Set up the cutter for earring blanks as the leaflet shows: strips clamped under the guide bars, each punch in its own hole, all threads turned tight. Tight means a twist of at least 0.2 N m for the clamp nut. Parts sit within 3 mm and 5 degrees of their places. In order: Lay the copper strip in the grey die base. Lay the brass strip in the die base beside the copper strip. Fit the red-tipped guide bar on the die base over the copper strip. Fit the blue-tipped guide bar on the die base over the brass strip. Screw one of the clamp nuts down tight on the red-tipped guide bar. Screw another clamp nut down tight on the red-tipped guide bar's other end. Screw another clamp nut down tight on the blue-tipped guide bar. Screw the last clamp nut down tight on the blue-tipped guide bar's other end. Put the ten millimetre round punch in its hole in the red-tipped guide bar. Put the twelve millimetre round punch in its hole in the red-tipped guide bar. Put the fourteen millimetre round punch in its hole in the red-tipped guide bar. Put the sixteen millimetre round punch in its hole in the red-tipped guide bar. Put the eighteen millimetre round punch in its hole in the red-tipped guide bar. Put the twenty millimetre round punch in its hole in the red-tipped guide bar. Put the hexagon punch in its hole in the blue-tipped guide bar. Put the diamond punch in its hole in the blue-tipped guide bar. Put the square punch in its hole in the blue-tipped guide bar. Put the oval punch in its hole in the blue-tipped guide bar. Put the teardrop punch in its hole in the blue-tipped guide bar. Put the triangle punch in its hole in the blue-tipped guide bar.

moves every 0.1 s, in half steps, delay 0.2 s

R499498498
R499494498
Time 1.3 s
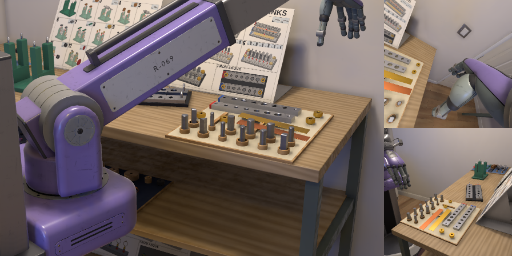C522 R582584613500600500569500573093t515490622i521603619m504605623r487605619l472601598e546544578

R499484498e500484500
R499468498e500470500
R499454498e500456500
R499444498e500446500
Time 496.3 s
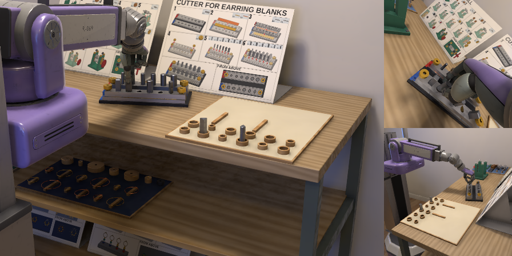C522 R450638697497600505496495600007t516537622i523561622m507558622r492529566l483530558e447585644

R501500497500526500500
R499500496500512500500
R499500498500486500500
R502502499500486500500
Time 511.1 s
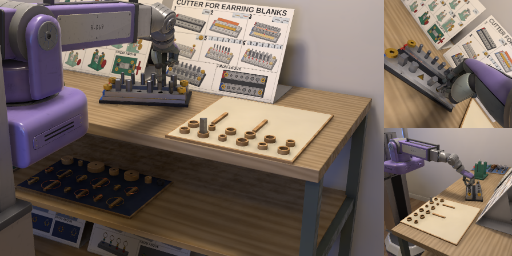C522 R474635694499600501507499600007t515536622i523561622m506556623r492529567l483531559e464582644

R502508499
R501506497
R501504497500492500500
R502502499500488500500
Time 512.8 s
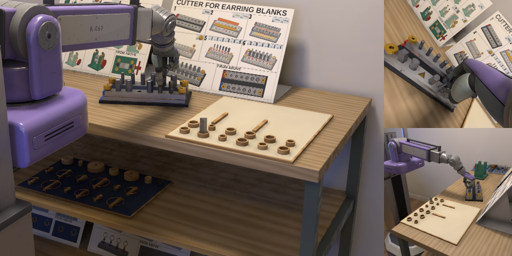C522 R474639695500600498506502600007t515536622i523561622m506556623r492529567l483531559e464584646

R499506498
R499504498
hold
hold
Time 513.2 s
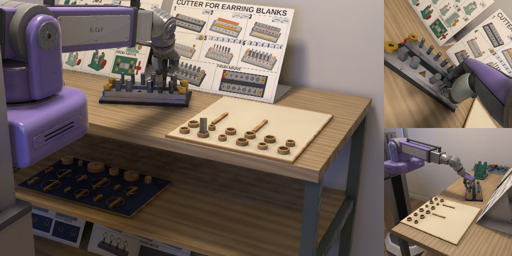C522 R474640695500600498506502600007t515536622i523561622m506556623r492529567l483531559e464586646

hold
Rt500503499i500498500m500499500r500500499l501500500
Rt501500500i500499500m500499500r500500501l501500500
Rt500499500i500501500m500501500r499500500l500500501
Rt500499500r500500499l500500501
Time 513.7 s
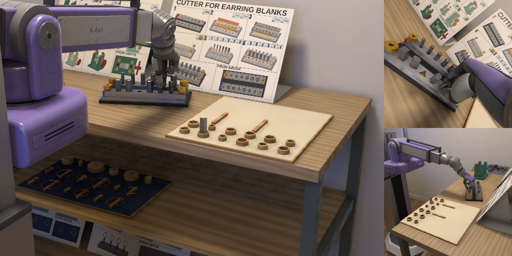C522 R474641695500600498506502600007t515536622i524561623m506557623r492529567l484531559e464586646

Rt500499500i500502500m500501500r500500499
Rt500499500i500503500m500502500
Rt500495500i500506500m500506500r500500501
Rt500495500i500506500m500510500r500500503l500500502
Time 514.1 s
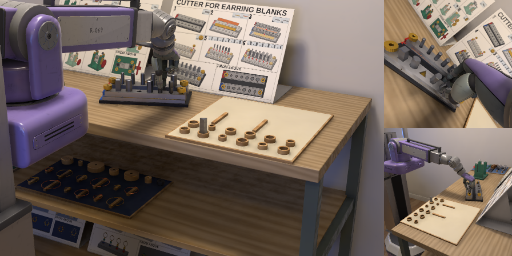C522 R474641695500600498506502600010t515535622i524563623m506558623r492529567l483531559e464586646

Rm500507500r499501507l500499506
Ri500501500m500503500l499501508
Ri500499500r499502506l499501505
Ri500498500r500501503l500501505
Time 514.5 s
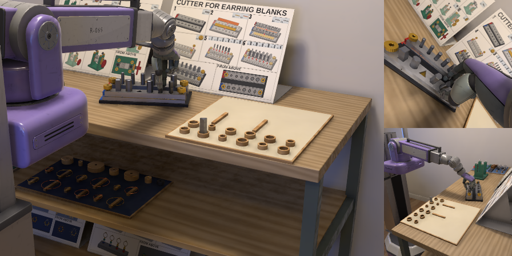C522 R474641695500600498506502600022t515530622i524569623m506567623r492529572l483530563e464586646

Ri500498500r500501503
Ri500498500l500501502
Rl500501502
hold
R501496497
R501490497
R500482500
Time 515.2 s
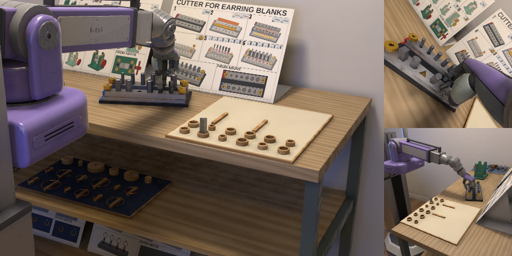C522 R474641695500600498506502600021t515530622i524566623m506566623r491531578l482532570e464586646

R501472497
R503458492500498500500
R509450479500492500500
R524462450500476500500
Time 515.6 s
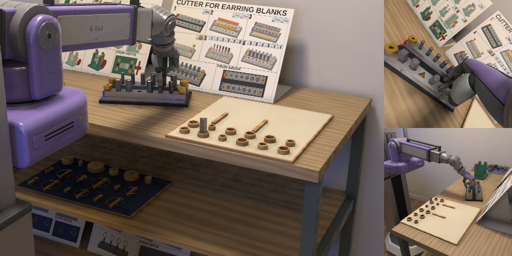C522 R474638695500600498506502600021t515530622i524566623m506566623r491531578l482532570e464584646

R541480416500458500500
R557496384501442502500
R566504364501432502500
R570510356501428502500
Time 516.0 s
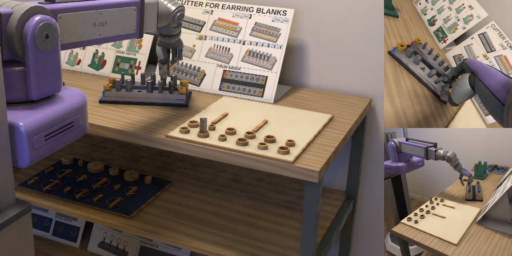C522 R479631686501600498490502600021t515530622i524566623m506566623r491531578l482532570e471578638

R573516353500426500500
R571518354498426501500
R568518359496428501500
R561516372497436503500
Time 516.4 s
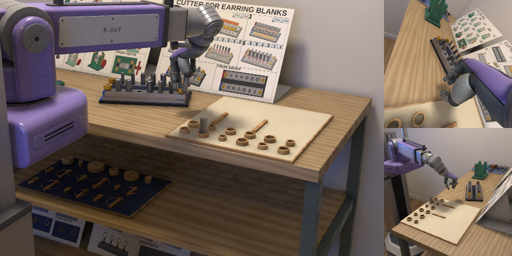C522 R492632658501600501445500583021t515530622i524566623m506566623r491531578l482532570e491580620

R552514395496446501500
R535508429496464501500
R518504463496480501500
R507502485
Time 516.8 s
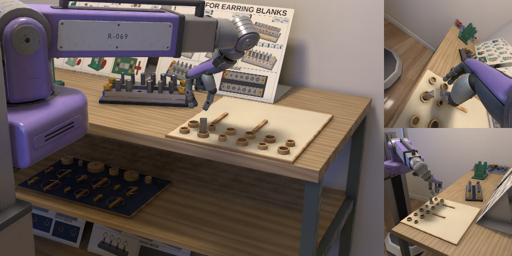C522 R504636632500600501414499552021t515530622i524566623m506566623r491531578l482532570e509582608

hold
hold
hold
hold
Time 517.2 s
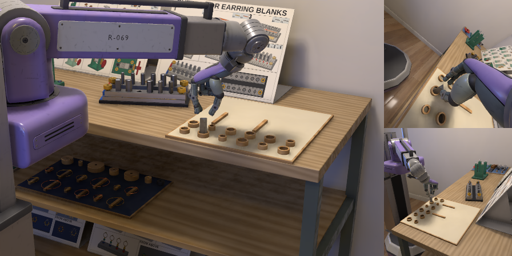C522 R507636627499600500410499544021t515530622i524566623m506566623r491531578l482532570e512583606

hold
R498500501
hold
hold
R500500500
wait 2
R499504498
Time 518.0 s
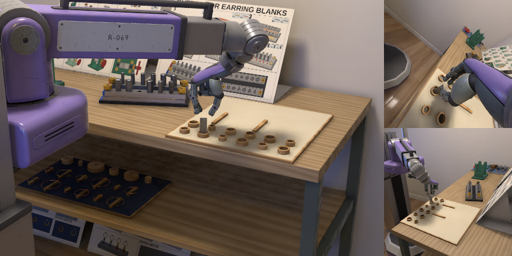C522 R507636628499600500410500544021t515530622i524566623m506566623r491531578l482532570e512583607

R499512498501500497500
R499522498
R499528498
R500528500
R500524500
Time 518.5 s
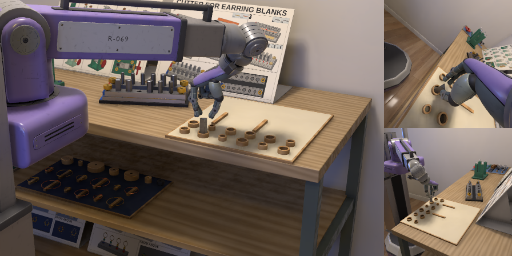C522 R507639628500600500410500544021t515530622i524566623m506566623r491531578l482532570e511585607

R500518500
R500510500
hold
R499500498
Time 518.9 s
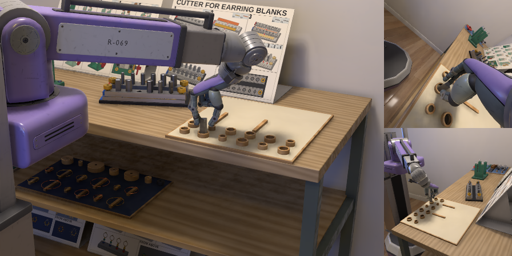C522 R507644628500600500410500544021t515530622i524566623m506566623r491531578l482532570e512590607

hold
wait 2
Rt500503500i500497500m500496500
Rt500505500i500495500m500495500
Ri500495499m500494500
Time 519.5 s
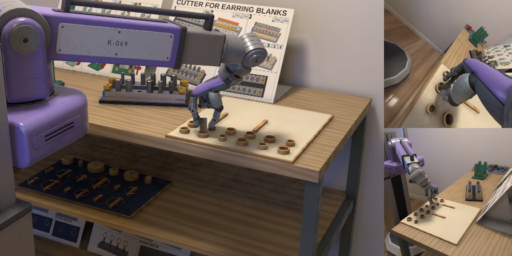C522 R507645628501600500410500544021t515530622i524566623m506566623r491531578l482532570e512590607

Rt500504500i500495499m500494500
Rt500504500m500494500
Ri500499500m500494500
Rt500504500m500494500
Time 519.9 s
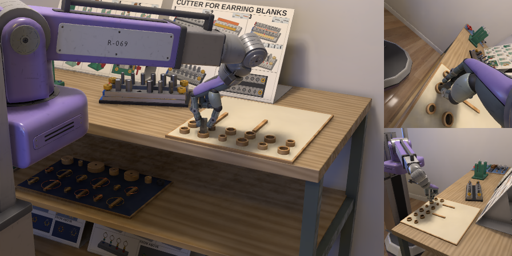C522 R507645628501600500410500544009t515535622i524560622m506559623r491531578l482532570e512590607

Rt500499500i500499500
Rt500499500i500496499m500496499
Ri500495499
Ri500496499
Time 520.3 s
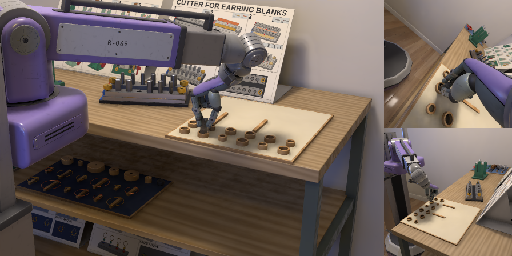C522 R507645628501600500410500544005t515536622i524559622m507554624r491531578l482532570e512590607

Ri500496499
Rt500506498i499499500m499497499r500500499
Rt501511497i499498500m499495498r500499496l501500498
Rl501499496
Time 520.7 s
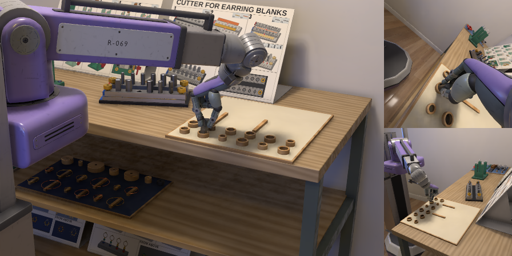C522 R507645628501600500410500544004t515534623i524555621m507553623r491531578l482532570e512590607

Rt501508498i499497499r500499496
R500498500t500505498r500499496l501499496
R500496500i499496499r500499496
R500492500r500499496l501500497
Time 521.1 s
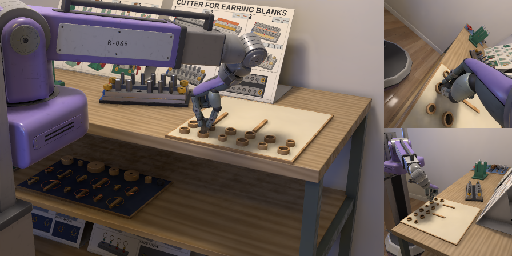C522 R507645628501600500410500544002t515537622i524556621m506552623r492530575l483531566e512590607

R499488498t500506498m500497499r500499496
R499480498
R499474498
R500468500
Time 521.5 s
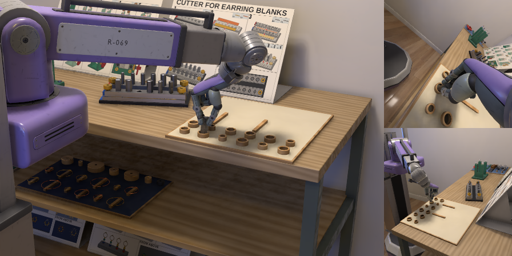C522 R507643628501600500410500544002t515536622i524555621m506551623r492529571l483531562e512589607

R500466500
R500468500
R497476499t500507498m500496498r500501498
R497486499t500508498r500500497
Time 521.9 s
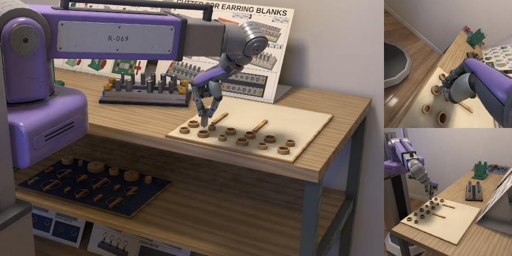C522 R507637628501600500410501544002t515536622i524555621m506552623r492529570l483531562e511584607

R499492498t500509497i499496499l501500499
Rr500500496l501500498
hold
Rt499508497
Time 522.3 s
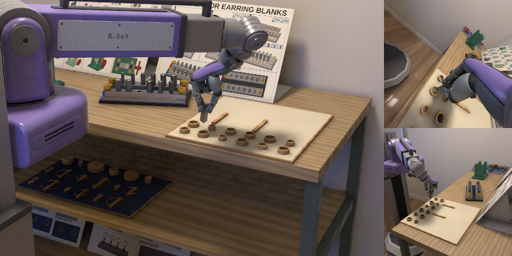C522 R507635628501600500410500544002t515536622i524555621m507551623r492529569l483531561e511582606

R498498501
R498488505500502500500r499500497
R492478512500506500500
R478466532500516500500
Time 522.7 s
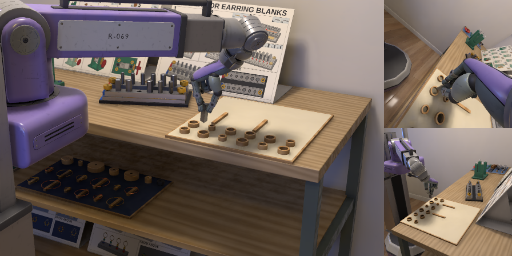C522 R507634628500600500410500544002t515536622i524555621m507551623r492529567l483531559e511581606

R462462553500524500500
R445470576500534500500
R433486594500542500500
R424496606502548499500
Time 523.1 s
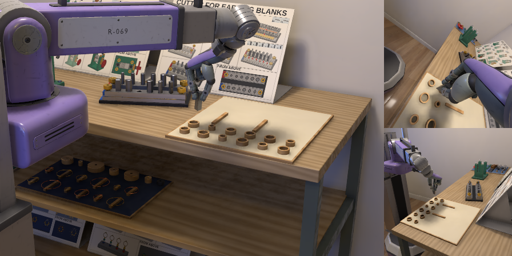C522 R501628636501600500416501555002t515536622i524555621m507551623r492529566l483531559e507577609

R423498608501548497500
R423498608501550497500
R423498608502550499500
R423498608502550499500
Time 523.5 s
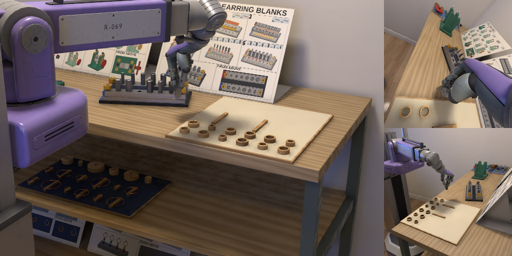C522 R487627657502600498438503578002t515536622i524555621m507551623r492529566l483531559e490575620

R423498608502548499500
R425502607502548499500
R427506602502546499500
R439522587502540499500
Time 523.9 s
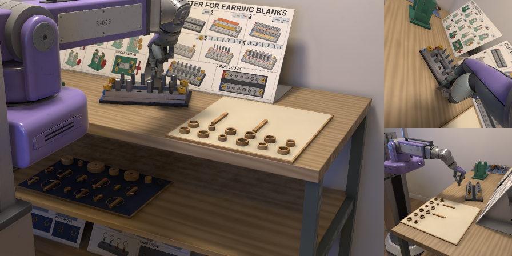C522 R471627679501600496468504595002t515536622i524555621m507551623r492529566l483531559e471574633

R451536570501532497500
R469536544502520499500
R485526523504510499500
R496514506502504499500m499495497
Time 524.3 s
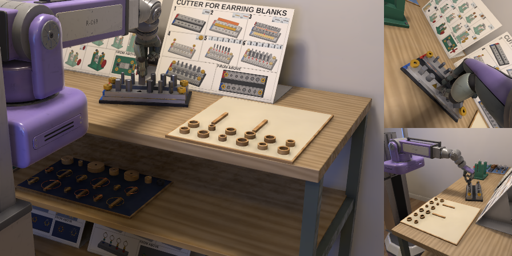C522 R460632696501600495494505600002t515536622i524555621m507552623r492529566l483531559e456578647

Rt500507498i499497499
Rt500505498i500498499m500496498r500500499l501500502
R501498497502500499500r500500501l501500503
hold
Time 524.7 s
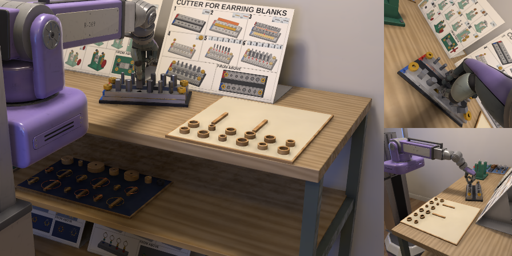C522 R459635698501600496497504600002t515536622i524555621m506551623r492529566l483531559e453581649

Rt499506498
R501498497498504501500
R501498497497510499500
R499500498495512498500
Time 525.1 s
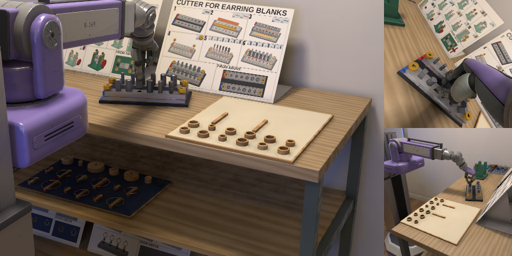C522 R459635698501600497497503600002t515535622i524555621m507551623r492529568l483530561e453581649

R499504496495512498500t500507498m499496498
R499508496497510499500
R501508497
R501506497500498500500
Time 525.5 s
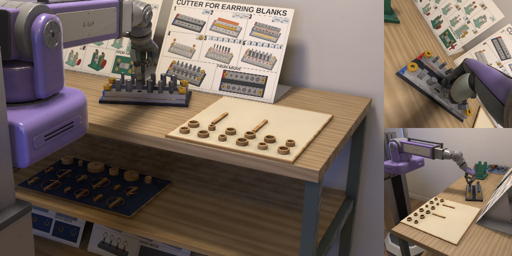C522 R458636697502600493505507600002t515536622i524555621m507551623r492529568l483530561e451581649

R501504497500488500500
R501502497500494500500
R501500497500514500500
R499500498500518500500
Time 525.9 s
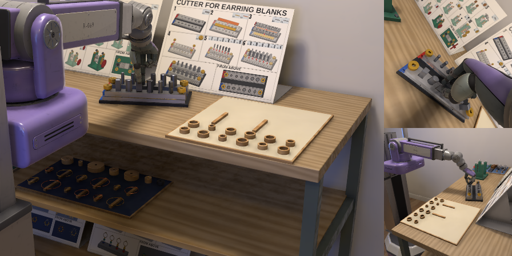C522 R458637697503600493502507600002t515536622i524555621m506551623r492529568l483530561e451582649

R499500498500498500500
R500502500500488500500i499497499r500500498l500501500
R502502499500494500500
R501500497500502500500
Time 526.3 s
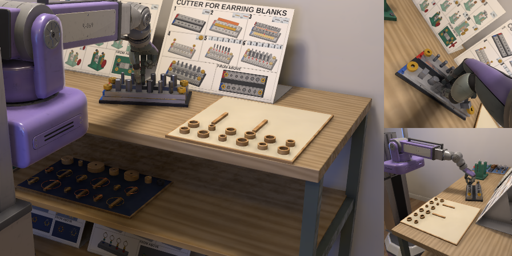C522 R458638697502600493506507600002t515536622i524555621m506551623r492529568l483530561e450582649

hold
R501498497
hold
hold
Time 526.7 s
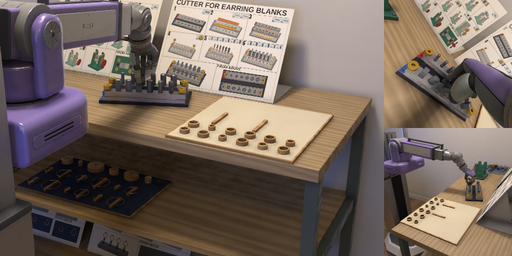C522 R458638697502600493506507600002t515536622i524555621m506551623r492529568l483531560e450583650

hold
hold
R501498497
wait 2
R501500497
R501504497
R501508497
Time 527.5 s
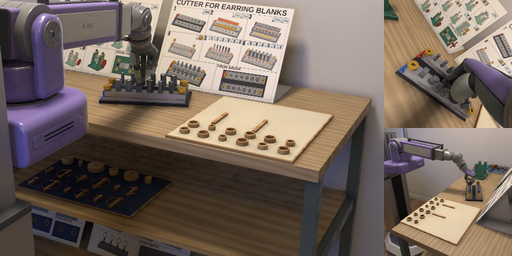C522 R459638697502600493506507600002t515536622i524555621m506551623r492529568l483531560e450583649

R501508497
R499506498
R499504498
hold
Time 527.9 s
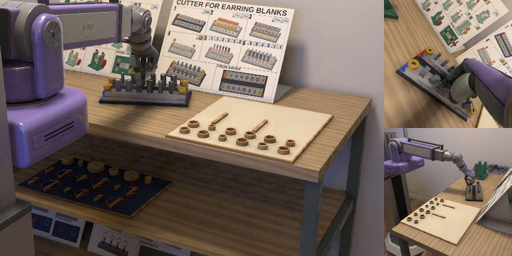C522 R459640697502600493506507600002t515536622i524555621m506551623r492529568l483531560e450584649

hold
hold
R501498497t500503499i499498499m500498499
Rt500501500i501500500m500499500r500500501
Rt500499500i500501500m500501500r500500501
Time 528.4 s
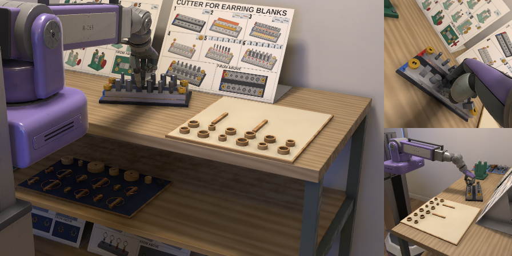C522 R458641697502600493506507600002t515536622i524555621m506551623r492529568l483531560e450585649

Rr500500499
Rt500499499i499501500m500501499r500500499
Rt500499500m500502500
Rt500495500i500505501m500506500r499500500
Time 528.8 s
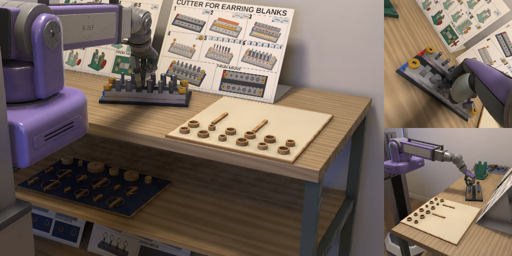C522 R458641697502600493506507600005t515534622i524556621m506553623r492529568l483531560e450585649

Rt500494500i500508502m500512500r500500503l500500502
Rt500496500l500499506
Rt500499500i500503501m500506500r500501503l500500506
Rt500502500m500501500r499501503l500500503
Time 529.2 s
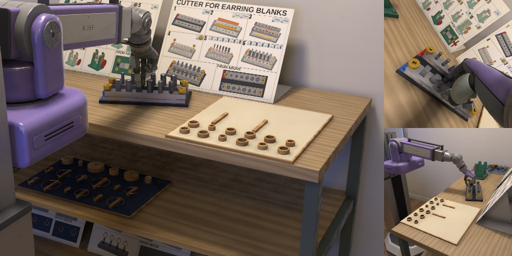C522 R458641697502600493506507600018t515529622i524563623m507562623r492529570l483531561e450585649

Rm500499500r499501503l500501502
Rr499501503l500501502
Rr500501503l500501502
Rr500501503l500501502
Rl500501502
Rl500501503
